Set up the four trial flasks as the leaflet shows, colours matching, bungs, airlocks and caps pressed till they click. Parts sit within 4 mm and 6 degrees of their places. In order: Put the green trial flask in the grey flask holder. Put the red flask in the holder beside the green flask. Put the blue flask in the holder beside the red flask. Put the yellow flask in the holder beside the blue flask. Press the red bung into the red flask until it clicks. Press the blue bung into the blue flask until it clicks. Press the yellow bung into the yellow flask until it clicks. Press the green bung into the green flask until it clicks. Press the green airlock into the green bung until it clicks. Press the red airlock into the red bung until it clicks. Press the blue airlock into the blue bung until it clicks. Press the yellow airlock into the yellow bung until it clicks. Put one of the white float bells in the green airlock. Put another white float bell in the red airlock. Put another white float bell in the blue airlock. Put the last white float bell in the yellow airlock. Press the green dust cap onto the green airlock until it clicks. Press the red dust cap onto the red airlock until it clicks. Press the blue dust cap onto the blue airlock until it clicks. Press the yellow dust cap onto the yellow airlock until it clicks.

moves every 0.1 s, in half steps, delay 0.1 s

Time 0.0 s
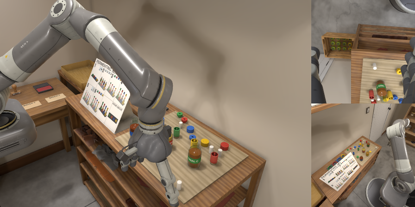C531 R493639375500600500435500576152t500408676i530590678m500590678r470590678e430545447

hold
R499500502
R497500501 B502500498
R496500500500498500500 B504500495
R494500499 B506500492
R491500501500498500500 B507500490
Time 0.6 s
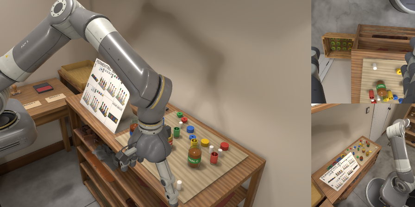C531 R493639375500600500435500576152t500408676i530590678m500590678r470590678e431544448

R490498502500498500500 B509500488
R489500506500496500500 B511500487
R488500508500496500500 B512500485
R489500511500496500500 B513500484
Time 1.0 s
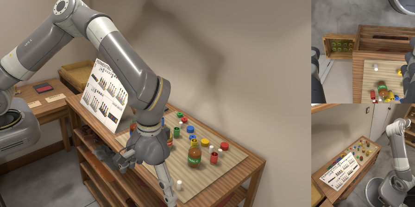C531 R492639373500600500436500577152t500408676i530590678m500590678r470590678e433543448

R488500510500494500500 B514500482
R487500512500494500500 B514500481
R487500514500494500500 B515500481
R486498517500492500500 B516500480
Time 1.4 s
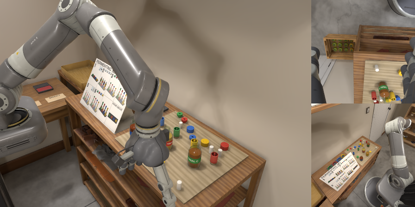C531 R491639372500600500437500578152t500408676i530590678m500590678r470590678e437541449

R487500521499492502500 B516500480
R488500519499494502500 B516500480
R488500520500494500500 B515500480
R491500520500492500500 B514500481
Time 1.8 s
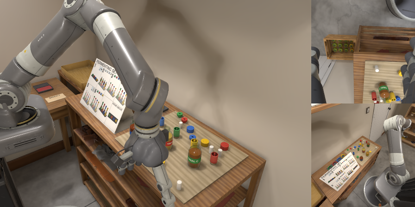C531 R491639371500600500438500578152t500408676i530590678m500590678r470590678e441538451

R491500520502492500500 B514500482
R493498521502492500500 B513500484
R494500519500492502500 B512500485
R494500519500494502500 B511500487
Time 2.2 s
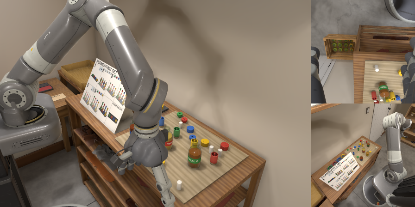C531 R491639372500600500437500578152t500408676i530590678m500590678r470590678e444535452

R497500518500496500500 B509500489
R499500516500496500500 B507500491
R498498514500494500500 B506500493
R500498512 B504500495
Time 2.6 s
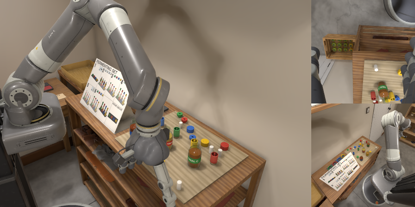C531 R492639373500600500437500578152t500408676i530590678m500590678r470590678e447534454

R504500511500498500500
R504500511500498500500
R503500509
R501500506500498500500
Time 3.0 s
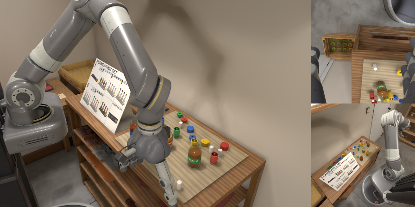C531 R493639375500600500436500576152t500408676i530590678m500590678r470590678e447533455

hold
R500500500
hold
hold
R510504516
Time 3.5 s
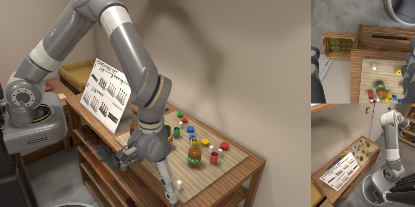C531 R493639376500600500435500576152t500408676i530590678m500590678r470590678e447533455

R519508535t500504500i500496500m500496500r500496500
R528512553t500512500i500488500m500488500r500488500
R535514564
R540516569502502502500t500510499i500490499m500490499r500490499
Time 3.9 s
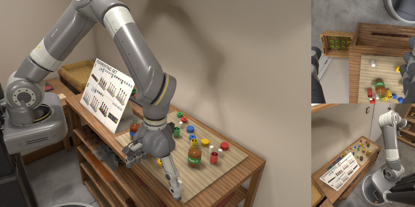C531 R497640383500600500435500576149t500412677i530585679m500585679r470585679e447534460

R542518571t500508499i500490499m500490499r500490499
R542518571t500507500i500489500m500489500r500489500
R542516573502500500500t500506500i500488500m500488500r500488500
R542516573t500507500i500487500m500488500r500488500
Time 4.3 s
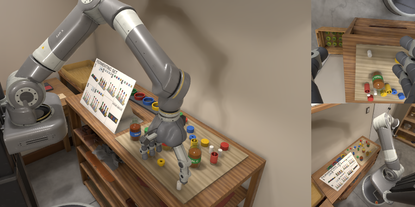C531 R506644398499600500436499576123t500424676i530570678m500570678r470570678e448538469

R542518571502502500500t500507500i500488500m500488500r500488500
R542518571502502500500t500508499i500488500m500488500r500488500e510530538
R542518571t500509499i500490500m500489500r500489500e513542548
R542516571502500500500t500510499i500495500m500495500r500495500e516554557
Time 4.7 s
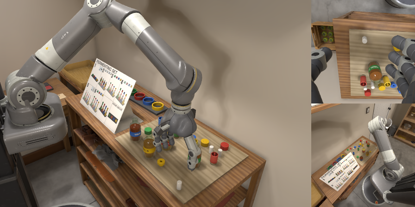C531 R515648415498600502437498577101t500432676i530556678m500556678r470556678e450543477

R542516573502502500500t500510500i500496500m500496500r500496500e515552551
R542518571502502500500t500511500e511554546
R540518569t500502500e510554542
R540518573502500500500t500513499i500491499m500491499r500491499e510558542
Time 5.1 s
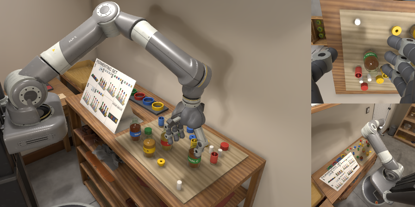C531 R525652431497600502438496578084t500442676i530550678m500550678r470550678e453556489

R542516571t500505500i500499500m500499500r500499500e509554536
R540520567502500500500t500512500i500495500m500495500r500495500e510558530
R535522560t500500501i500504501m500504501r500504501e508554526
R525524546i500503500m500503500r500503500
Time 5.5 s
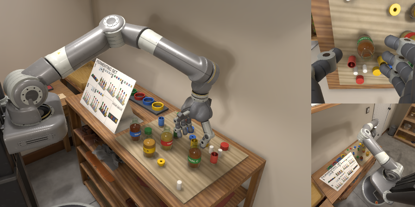C531 R534656447496600503438495578071t500451676i530545678m500546678r470546678e455568497

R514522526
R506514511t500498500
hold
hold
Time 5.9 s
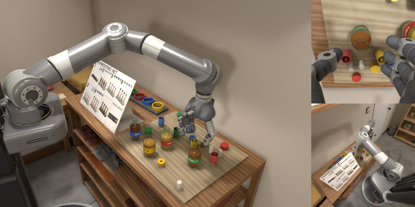C531 R538660454496600503438495578075t500450676i530548678m500548678r470548678e456574500

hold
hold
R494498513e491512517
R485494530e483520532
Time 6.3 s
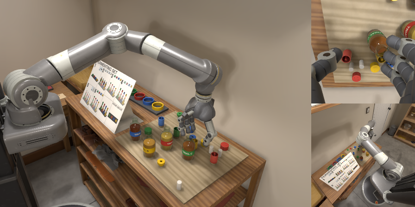C531 R538660454497600504438495578075t500450676i530548678m500548678r470548678e456574500

R481492544500502500500e474512537
R481494548e472516538
R484504536e481526532
R490514525e488528523
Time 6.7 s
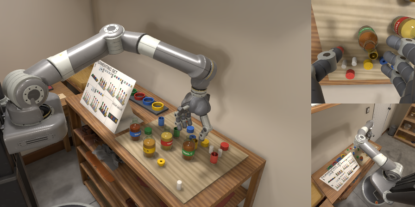C531 R534659462497600504439495579076t500450676i530548678m500548678r470548678e451578508

R495512509
R498504502
hold
hold
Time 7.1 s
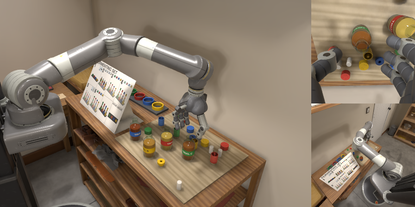C531 R533661465497600504439495579076t500450676i530548678m500548678r470548678e449582511

hold
R502498500
hold
R500500500
hold
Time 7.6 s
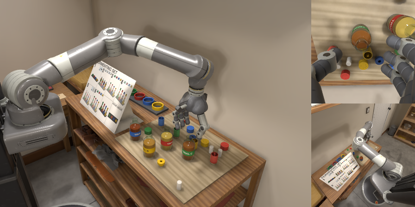C531 R533661466497600504439495579076t500450676i530548678m500548678r470548678e449581510

hold
R500530500
R498558500
R498568500
R500564500t500504499i500496500m500496500r500496500
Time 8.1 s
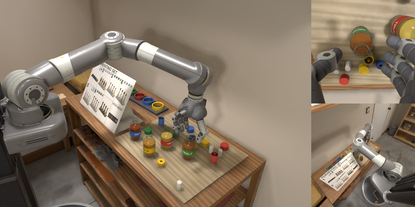C531 R533669466496600504439495579076t500450676i530548678m500548678r470548678e450585511

R500552500t500512499i500488500m500488500r500488500
R500538500t500512500i500488500m500488500r500488500
R498524500t500512500i500488500m500488500r500488500
R498512500t500512500i500488500m500488500r500488500
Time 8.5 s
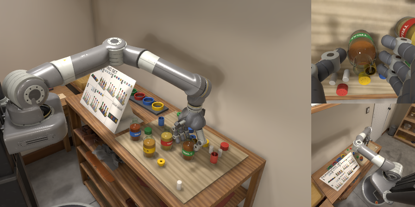C531 R533680466496600504439495579056t500459676i530538678m500538678r470538678e451592511

R500506500t500501500i500493500m500493500r500493500
Rt500512497i500497499m500494498r500497499
R500504502t500525492i500493497m500487496r500493497
Rt500535487i500488496m500481495r500488496
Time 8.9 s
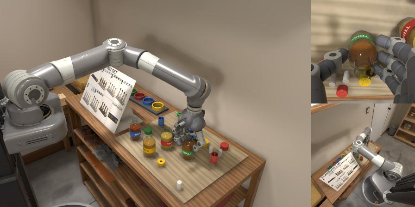C531 R533681466497600504438495579051t500463676i530530677m500537678r470530677e451593512

Rt500531489m500478495
Rt500531488i500487496m500468492r500489497
R500498502t500530489
R500478502i500487497
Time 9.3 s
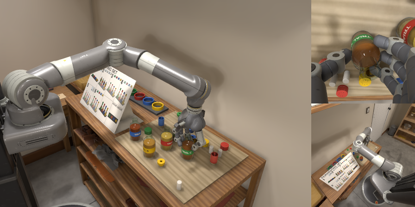C531 R533681466497600504439495579049t500468674i530525676m500540678r470524676e451593512

R498450500i500488497
R495422495
R489406490
R484400485
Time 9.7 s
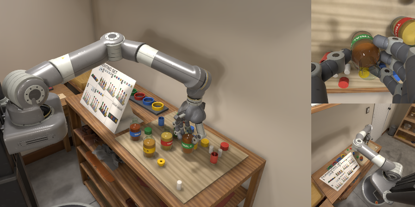C531 R532668465497600504438495579049t500468674i530525676m500540678r470524676e450587512

R477402480e483442495
R468406473e479442495
R460412468
R453418461
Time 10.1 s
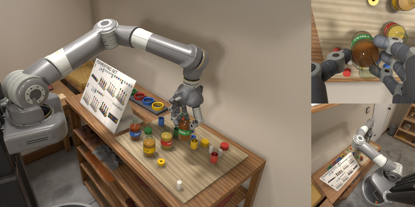C531 R526647460498600504438496579049t500468674i530525676m500540678r470524676e445573511

R448422456
R444428453
R442432453
R442434453
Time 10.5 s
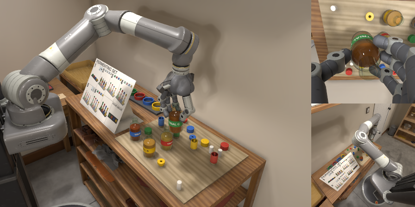C531 R514631451498600504438495579049t500468674i530525676m500540678r470523676e439559509

R444440453
R453460461
R466480473
R484492487
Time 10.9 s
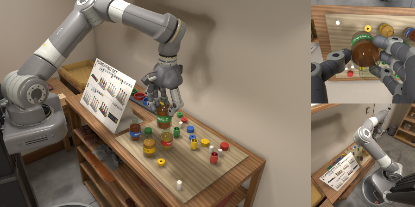C531 R503621442498600504438495579049t500468674i530525676m500540678r470523676e432548505

hold
R500498498
hold
hold
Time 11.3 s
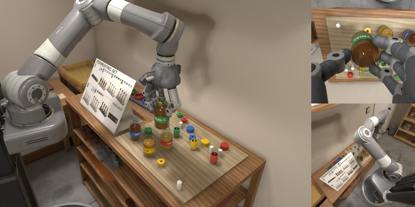C531 R502620440497600504439495579049t500468674i530525676m500540678r470523676e432547505

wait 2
R498500500500498500500
R498500500500496500500
R498502500500494500500
R498504500500492500500
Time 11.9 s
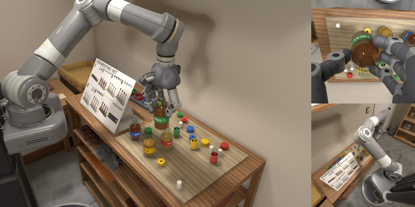C531 R502620440497600504437495578049t500468674i530525676m500540678r470523676e431547505

R498506500500488500500
R496506499500486500500
R494508499500484500500e500500502
R494510499500480500500e499502504
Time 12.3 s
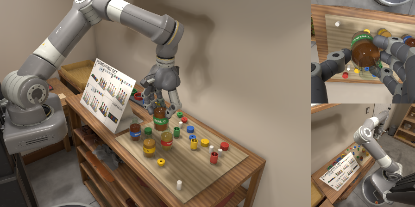C531 R501622440496600504431495572049t500468674i530525676m500540678r470523676e431546504

R496510499500478500500e498498502
R494510499500474500500e494496499
R492512501500472500500e492494499
R492512501500470500500e492492499
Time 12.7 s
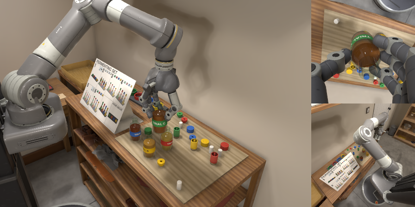C531 R500625440496600503419495559049t500468674i530525676m500540678r470523676e430546505

R493512503500466500500t500530490i500488496m500468491r500491498e490488497
R493514505500462500500e486486496
R491512505500458500500e484484496
R489510506500454500500e483480493
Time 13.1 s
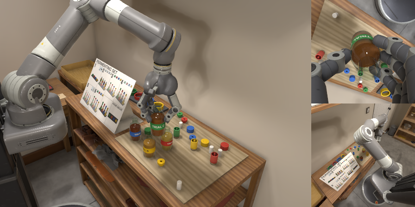C531 R499628441495600502407495535049t500468675i530525676m500540678r470523676e428544504

R488510510500450500500
R490510511500444500500
R490506513500440500500
R490504513500440498500e468460473
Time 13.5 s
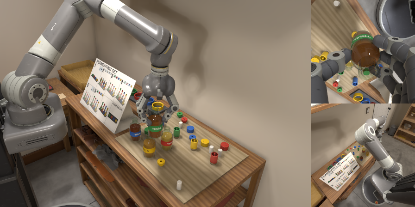C531 R496631443495600500400495496049t500468675i530525676m500540678r470523676e424538502

R490502513500440498500e469458467
R490500511500440500500e471460463
R491500509500442500500e474460460
R493500507500444500500e475460454
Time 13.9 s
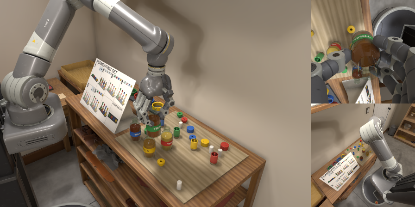C531 R494632445496600498413495450049t500468675i530525676m500540678r470523676e417530495

R491500505500444500500e475462450
R491498505500444500500e478464446
R493498505500442500500e478466442
R493498503500440500500e481468438
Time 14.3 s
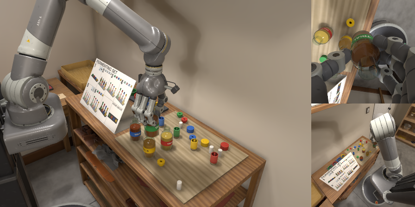C531 R492633447497600496443495418049t500468675i530525676m500540678r470523676e412521484

R494496501500438500500e481470436
R494496499500436500500e484474433
R494498497500436500500e486478435
R497498495502438500500e488484444
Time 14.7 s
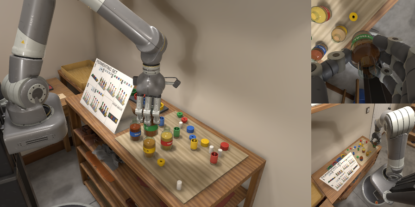C531 R491633447499600495489495401049t500468675i530525676m500540678r470523676e408515470

R497498495502442500500e491488454
R499498494500446500500
R499496494500448500500e495492467
R499498494500448500500
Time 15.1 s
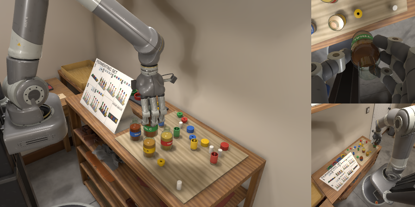C531 R491633446501600496535496406049t500468675i530525676m500540678r470523676e406512460

R501496492500448498500e496496473
R503496494500448500500e498498475
R505494493500450500500
R505494493502450500500e499498482
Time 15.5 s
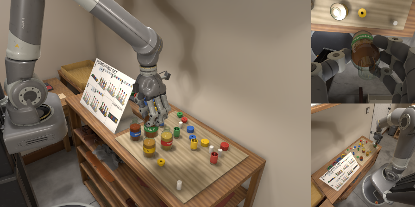C531 R491632445503600496570495428049t500468675i530525676m500540678r470523676e405511454

R505492495502452500500e501498482
R505492493500454500500e500498486
R507492497500454500500e500500488
R507490495500454500500e500500488
